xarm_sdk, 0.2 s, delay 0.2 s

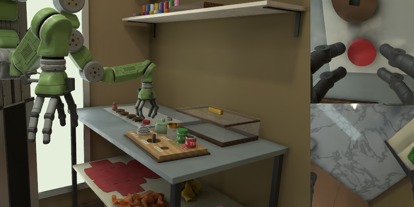R 323 -373 209, 0 0 -100, 0 100 0, 126, tips 18 -74 147, 18 74 147, -18 74 147, -18 -74 147. L 377 477 54, 0 0 -100, 73 69 0, 42, tips 18 29 147, 18 -29 147, -18 -29 146, -18 29 147. Base. Camera 706 -1048 429, -18 96 -19, 98 19 3
right.set_servo_cartesian([322.9, -372.6, 209.4, 180.0, -0.1, 180.0])
right.set_gripper_position(850)
right.move_thumb(18.4, -73.8, 146.7)
right.move_index(18.4, 73.7, 146.7)
right.move_middle(-18.4, 73.7, 146.7)
right.move_ring(-18.4, -73.7, 146.7)
left.set_servo_cartesian([376.7, 477.0, 54.1, -179.9, -0.1, 133.5])
left.set_gripper_position(285)
left.move_thumb(18.1, 29.0, 146.8)
left.move_index(18.4, -29.3, 146.8)
left.move_middle(-18.4, -29.5, 146.5)
left.move_ring(-18.4, 29.4, 146.8)
base.move(0.0, 0.0, 0.0)

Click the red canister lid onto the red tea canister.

right.set_servo_cartesian([323.0, -372.6, 209.3, 179.9, -0.2, 180.0])
left.set_servo_cartesian([376.3, 476.7, 29.5, -180.2, -0.1, 134.0])
left.move_index(18.4, -29.8, 146.8)
left.move_middle(-18.4, -29.6, 146.5)
left.move_ring(-18.4, 29.9, 147.0)
base.move(0.3, 0.0, 0.0)
